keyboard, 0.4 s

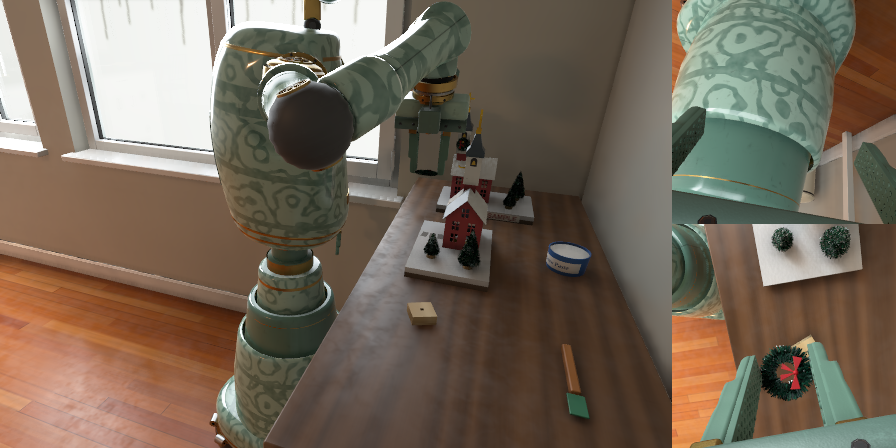R 161 214 718, 6 98 18, 96 -1 -28, 35. L -46 696 1309, -6 82 -57, 100 1 -9, 110. Base. Camera 1323, 1 41 91, 100 -1 0

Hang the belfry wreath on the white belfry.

R> d4 w48 k5 q15 x3
